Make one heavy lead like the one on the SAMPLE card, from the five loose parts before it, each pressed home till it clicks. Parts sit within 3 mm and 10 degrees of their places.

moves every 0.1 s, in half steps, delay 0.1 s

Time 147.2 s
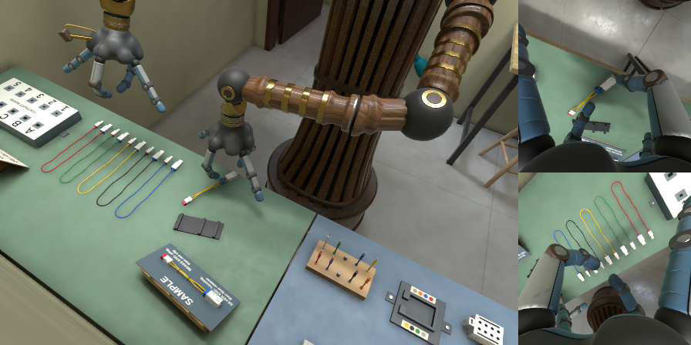C551 R410645427477594475530531590029t500476662i646500658m500524663r356500659e437554546 L489686398493600494579509560065t500542679i646500657m500458679r354500657e595608374

R504498500
hold
hold
L503506501
L503516501
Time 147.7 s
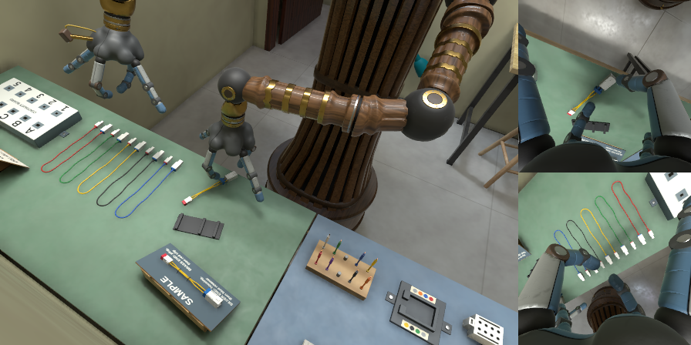C551 R410645427477594475530531590029t500476662i646500658m500524663r356500659e437554546 L489686398493600494579509560065t500542679i646500657m500458679r354500657e595608374

L502524504
L502526504501500502500
L503524501
L504516500
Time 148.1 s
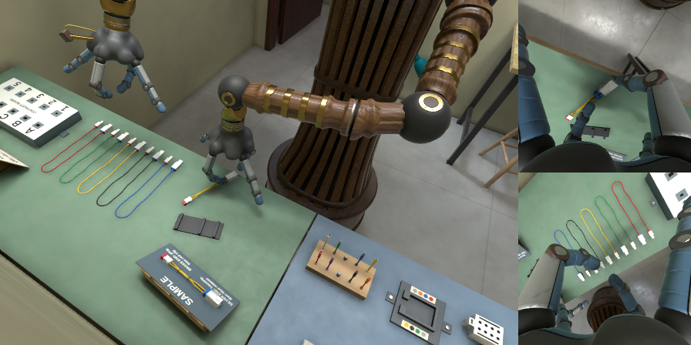C551 R410645427477594475530531590029t500476662i646500658m500524663r356500659e437554546 L489691398493600495579509560065t500542679i646500657m500458679r354500657e595611375

L503506501
hold
hold
Lt500497500m500503500
Lt500495500m500506500
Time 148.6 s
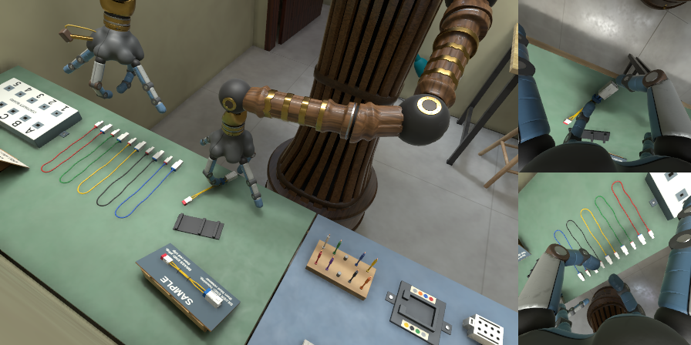C551 R410645427477594475530531590029t500476662i646500658m500524663r356500659e437554546 L489693398493600495579509561065t500542679i646500657m500458679r354500657e595612375

Lt500495500
Lt500495500m500506500
Lt500495500m500506500
Lt500497500m500506500
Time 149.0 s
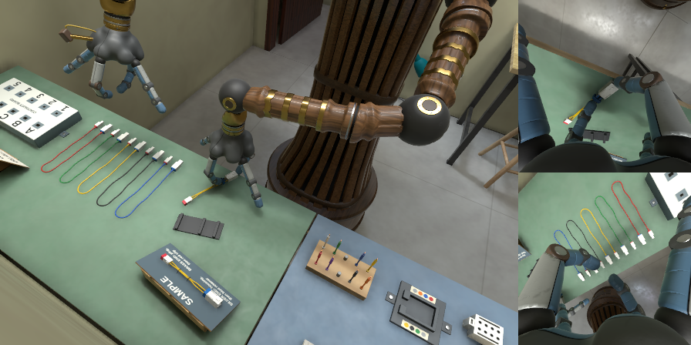C551 R410645427477594475530531590029t500476662i646500658m500524663r356500659e437554546 L489693398493600495579509561052t500536679i646500657m500464679r354500657e595612375

Lt500501500m500506500
Lm500506500
Lm500506500
Lm500506500
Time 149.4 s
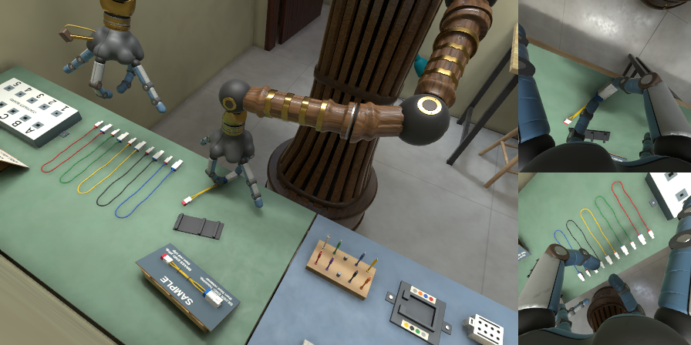C551 R410645427477594475530531590029t500476662i646500658m500524663r356500659e437554546 L489693398493600495579509561046t500536679i646500657m500470679r354500657e595612375

Lm500506499
Lm500507499
Lt500495498i499500501m500505497r501500501
Lt500492497i493500506m500508496r507500506
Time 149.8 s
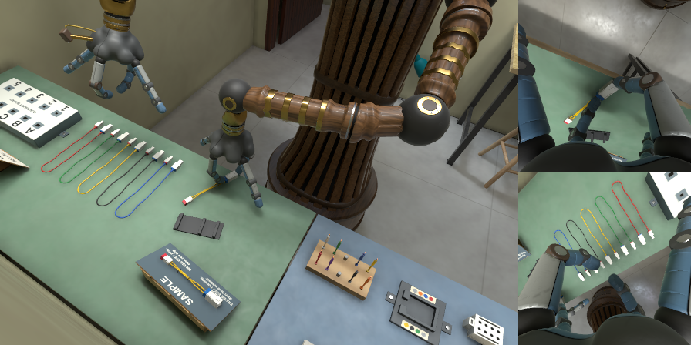C551 R410645427477594475530531590029t500476662i646500658m500524663r356500659e437554546 L489693398493600495579509561042t500537679i646500657m500476680r354500657e595612375

Lt500491497
Li492500506m500508496r508500506
Li492500506m500509496r508500506
Li492500506r508500506
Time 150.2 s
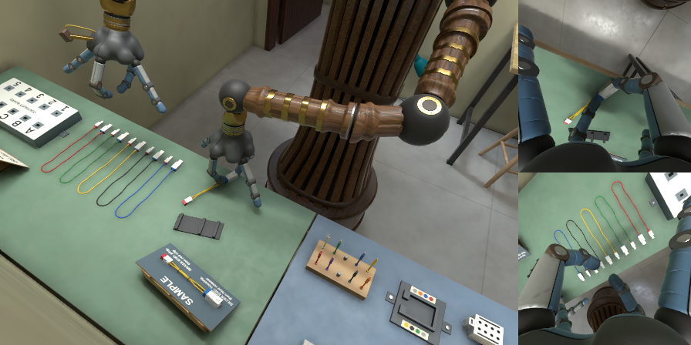C551 R410645427477594475530531590029t500476662i646500658m500524663r356500659e437554546 L489693398493600495579509561039t500535679i639500663m500476679r361500663e595612375

Li492500505r508500505
Li492500505r508500505
Li492500505r508500505
Li492500505r508500505
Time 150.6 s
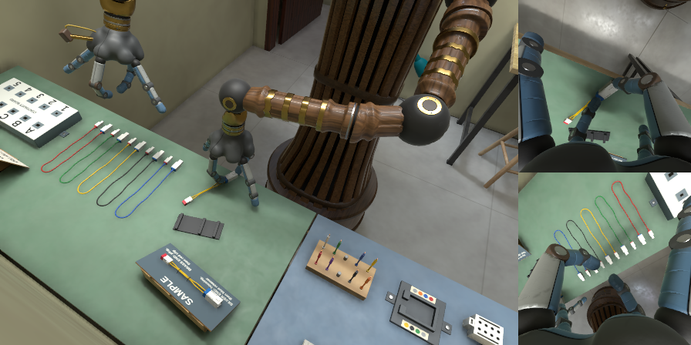C551 R410645427477594475530531590029t500476662i646500658m500524663r356500659e437554546 L489693398493600495579509561039t500535679i629500670m500476679r371500670e595612375

Li491500505r509500505
Lr506500503
hold
Li497500501r503500501
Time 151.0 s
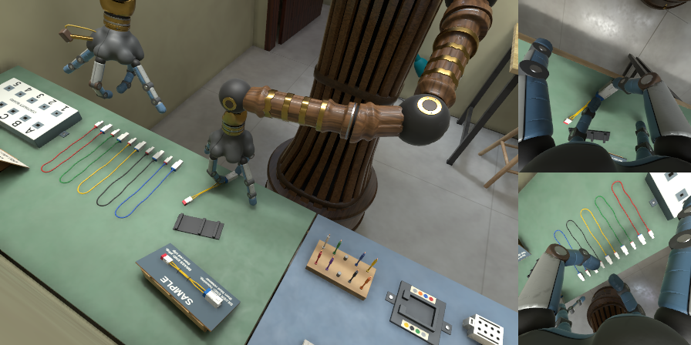C551 R410645427477594475530531590029t500476662i646500658m500524663r356500659e437554546 L489693398493600495579509561039t500534679i618500676m500476679r382500676e595612375

Lr503500501
Li498500501
hold
Li499500500
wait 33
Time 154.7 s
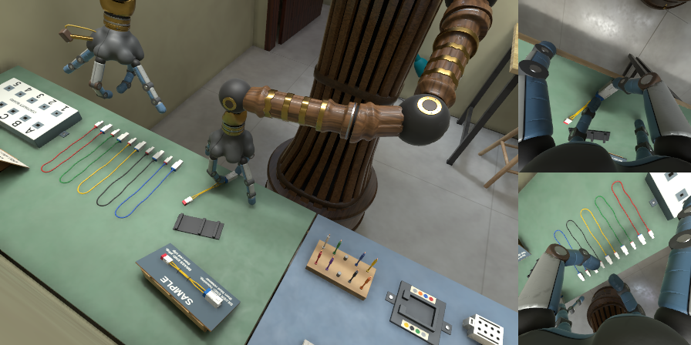C551 R410645427477594475530531590029t500476662i646500658m500524663r356500659e437554546 L489693398493600495579509561039t500534679i615500677m500476679r384500677e595612375

hold
hold
hold
Lm500509496
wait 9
L503500501502500499500
L502502499503500497500t500488494i505500498m500517491r496500498
L502504499505500496500t500480490i506500497m500528483r495500497
L503504501503500497500t500476488i503500499m500533479r497500499
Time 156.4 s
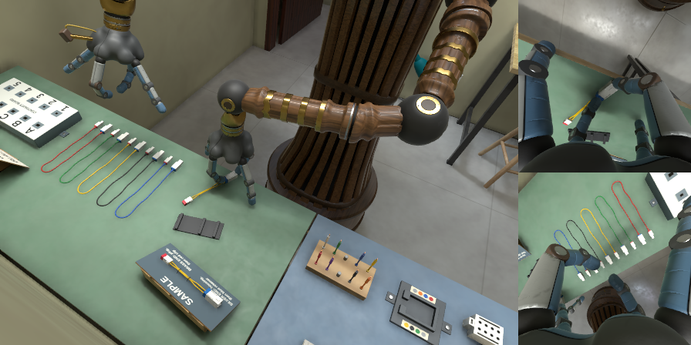C551 R410645427477594475530531590029t500476662i646500658m500524663r356500659e437554546 L489693398494600497579506561037t500533678i619500675m500477678r382500676e594613376

R503498501 L503504501501500497500i499500501r501500500
Lt500477488i497500502r503500502
Lt500478489i497500501
Lt500478488i498500501r502500501
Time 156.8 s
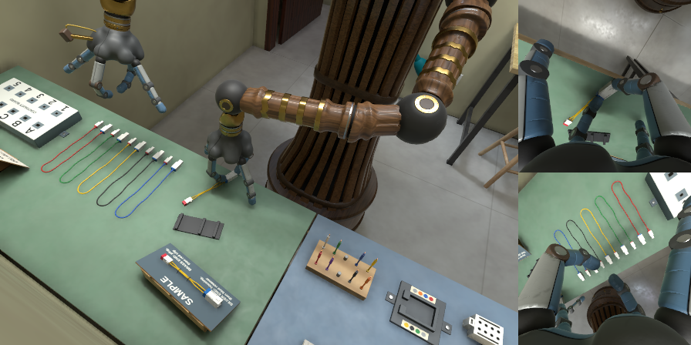C551 R410645427477594475530531590029t500476662i646500658m500524663r356500659e437554546 L489693398495600497579506561033t500532678i617500677m499480677r383500677e594612376

hold
Li499500500
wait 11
Lt500481490i504500499m501524484r497500498
Lt500492496i516500492m501506494r485500492
Lt500504500i518500490m501487501r477500486
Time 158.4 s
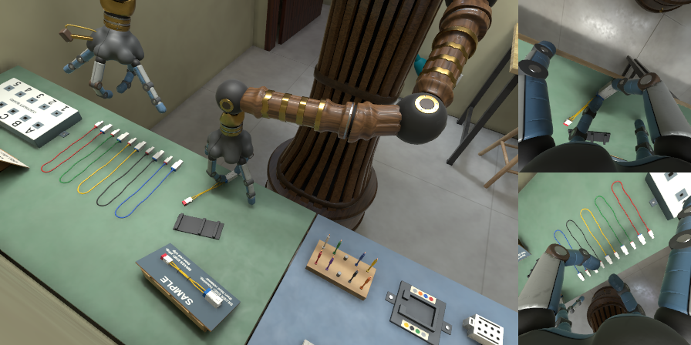C551 R410645427477594475530531590029t500476662i646500658m500524663r356500659e437555546 L489693398495600497579506561033t500532678i617500676m499480677r384500677e594612376

Lt500507501i520500487m501481503r482500489
Lt500508501i516500488m501479504r486500490
Li512500491m500485503r491500493
Lt500502501m500491502r493500494
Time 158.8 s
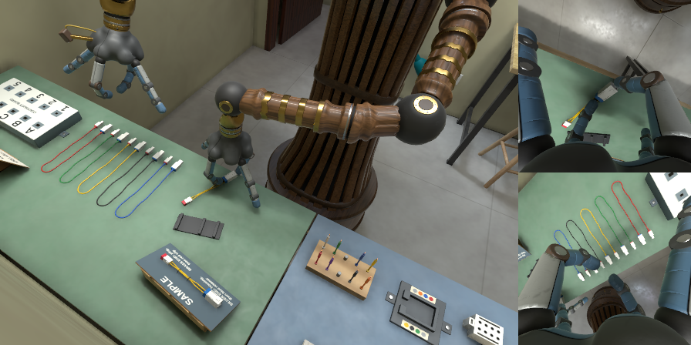C551 R410645427477594475530531590029t500476662i646500658m500524663r356500659e437555546 L489694398496600497579505561054t500538678i640500663m500465677r361500663e594613376

Lm500495501
Lt500499500
hold
Lr499500500
Lm499499501
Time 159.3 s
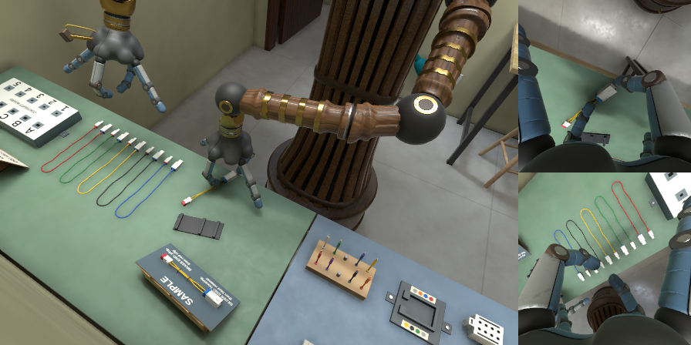C551 R410645427477594475530531590029t500476662i646500658m500524663r356500659e437554546 L489694398496600497579505561062t500540679i646500658m500458679r354500657e594613376

hold
Lm499500501
hold
Lm500501501
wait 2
L504496500e494492501
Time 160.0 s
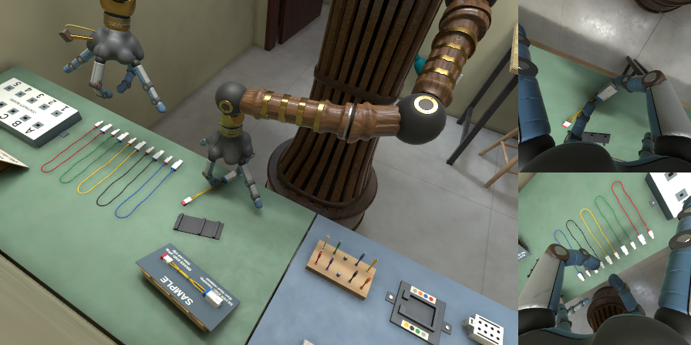C551 R410645427477594475530531590029t500476662i646500658m500524663r356500659e437554546 L489694398495600497579505561061t500540679i646500658m500459680r354500657e594613376

L504488500500500500500m499501500
L503478501499500503500
L503468501m500501499
L504464500499500503500
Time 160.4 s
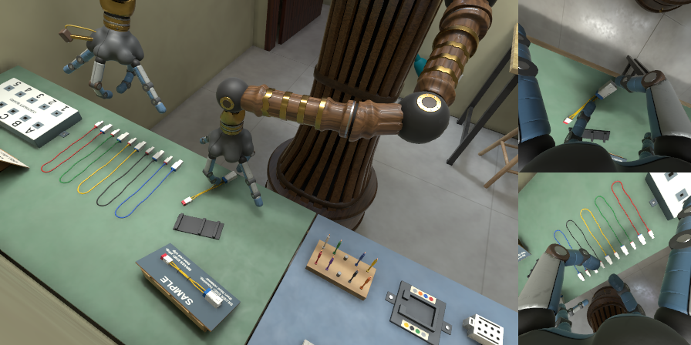C551 R410645427477594475530531590029t500476662i646500658m500524663r356500659e437554546 L489690398494600496579507561060t500540679i646500658m499460679r354500657e595610375

L503468501497500503500
L503480503
L503490503
hold
